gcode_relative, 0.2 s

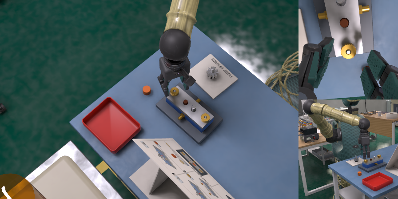R 719 -47 122, -1 0 -100, 100 -4 -1, 55. Camera 999 560 1360, -13 -43 -89, -93 38 -4

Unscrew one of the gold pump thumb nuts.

G91 G1 X-0.2 Y0.2 Z-14.9 A0.0 B0.0 C-0.2 S37.0
